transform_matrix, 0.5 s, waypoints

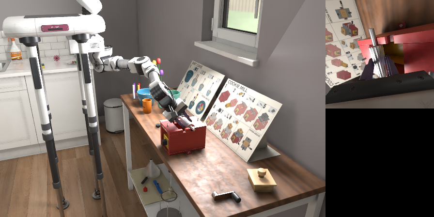R 501 -679 127, 63 -2 -78, -78 1 -63, 33. Base. Camera -55 -1776 716, 34 86 -39, 93 -37 -1
matrix: -0.021 -0.780 0.626 0.501 -1.000 0.010 -0.021 -0.679 0.010 -0.626 -0.780 0.127; gripper: 0.033
base: 0.000 0.000 0.000

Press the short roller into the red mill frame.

matrix: -0.021 -0.780 0.626 0.502 -1.000 0.013 -0.018 -0.679 0.005 -0.626 -0.780 0.117; gripper: 0.048
